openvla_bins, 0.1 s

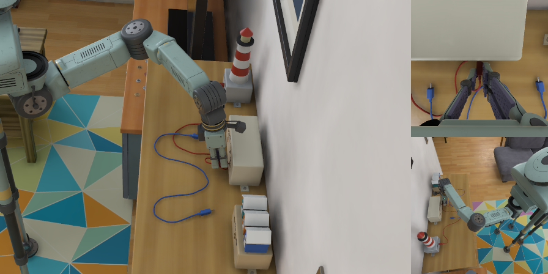R 40 66 1677, 12 69 72, 2 72 -69, 12. Base. Camera 1287, 9 -69 -71

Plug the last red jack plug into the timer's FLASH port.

129 128 128 128 128 128 0 128 128 128
